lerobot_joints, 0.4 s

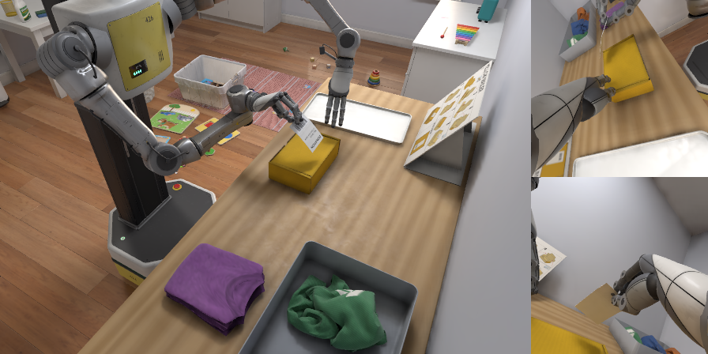R joints 32 -4 -60 84 -71 -80 82, 617 115 962, 87 -13 -47, 47 -9 88, 0, tips 17 43 133, 26 56 135, 7 54 135, -11 46 60. L joints 89 67 -121 73 -30 47 97, 653 356 892, -6 20 -98, -28 94 21, 39, tips 30 -105 101, 29 -155 105, 5 -165 111, -19 -156 106. Torso joints 702. Base. Camera 1016 -789 1633, -36 64 -68, 87 49 0
{"right_j1.pos": 32.2, "right_j2.pos": -3.7, "right_j3.pos": -60.5, "right_j4.pos": 84.2, "right_j5.pos": -71.1, "right_j6.pos": -80.2, "right_j7.pos": 82.3, "right_grip.pos": 0, "right_thumb_x.pos": 17.5, "right_thumb_y.pos": 43.3, "right_thumb_z.pos": 133.0, "right_index_x.pos": 25.9, "right_index_y.pos": 55.5, "right_index_z.pos": 134.6, "right_middle_x.pos": 7.2, "right_middle_y.pos": 54.1, "right_middle_z.pos": 135.1, "right_ring_x.pos": -10.8, "right_ring_y.pos": 46.2, "right_ring_z.pos": 60.1, "left_j1.pos": 88.7, "left_j2.pos": 66.7, "left_j3.pos": -121.3, "left_j4.pos": 73.3, "left_j5.pos": -29.6, "left_j6.pos": 46.8, "left_j7.pos": 96.7, "left_grip.pos": 38, "left_thumb_x.pos": 30.5, "left_thumb_y.pos": -104.7, "left_thumb_z.pos": 101.0, "left_index_x.pos": 29.3, "left_index_y.pos": -154.9, "left_index_z.pos": 104.6, "left_middle_x.pos": 4.6, "left_middle_y.pos": -165.4, "left_middle_z.pos": 110.6, "left_ring_x.pos": -19.1, "left_ring_y.pos": -156.3, "left_ring_z.pos": 105.6, "t1.pos": 702.4, "forward.pos": 0.0, "left.pos": 0.0, "turn_left.pos": 0.0}

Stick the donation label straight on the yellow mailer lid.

{"right_j1.pos": 37.9, "right_j2.pos": -5.7, "right_j3.pos": -64.2, "right_j4.pos": 78.4, "right_j5.pos": -67.3, "right_j6.pos": -84.5, "right_j7.pos": 85.8, "right_grip.pos": 0, "right_thumb_x.pos": 9.5, "right_thumb_y.pos": 60.3, "right_thumb_z.pos": 126.0, "right_index_x.pos": 23.5, "right_index_y.pos": 48.8, "right_index_z.pos": 131.7, "right_middle_x.pos": 6.4, "right_middle_y.pos": 46.8, "right_middle_z.pos": 131.3, "right_ring_x.pos": -10.8, "right_ring_y.pos": 45.3, "right_ring_z.pos": 60.8, "left_j1.pos": 88.8, "left_j2.pos": 66.8, "left_j3.pos": -121.2, "left_j4.pos": 73.5, "left_j5.pos": -29.6, "left_j6.pos": 46.7, "left_j7.pos": 96.8, "left_grip.pos": 38, "left_thumb_x.pos": 30.4, "left_thumb_y.pos": -104.5, "left_thumb_z.pos": 101.6, "left_index_x.pos": 29.2, "left_index_y.pos": -154.9, "left_index_z.pos": 104.6, "left_middle_x.pos": 4.6, "left_middle_y.pos": -165.1, "left_middle_z.pos": 110.7, "left_ring_x.pos": -19.3, "left_ring_y.pos": -157.0, "left_ring_z.pos": 104.8, "t1.pos": 702.8, "forward.pos": 0.0, "left.pos": 0.1, "turn_left.pos": 0.0}
